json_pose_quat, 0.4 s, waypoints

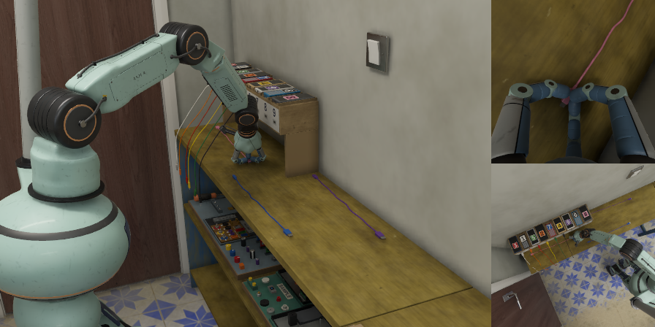R 581 380 766, 22 48 -85, 96 4 28, 4, tips 0 -13 133, 3 2 130, -10 8 133. Base. Camera -148 -1227 1460, 38 85 -37, 90 -43 -5
{"arm": {"position": [0.581, 0.380, 0.766], "rotation": [0.082, -0.639, -0.718, -0.264], "gripper": 0.004, "thumb": [0.000, -0.013, 0.133], "index": [0.003, 0.002, 0.130], "middle": [-0.010, 0.008, 0.133]}, "base": [0.000, 0.000, 0.000]}

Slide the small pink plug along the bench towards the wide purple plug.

{"arm": {"position": [0.580, 0.361, 0.771], "rotation": [0.082, -0.637, -0.720, -0.264], "gripper": 0.000, "thumb": [0.000, -0.010, 0.131], "index": [0.002, 0.001, 0.130], "middle": [-0.008, 0.003, 0.130]}}
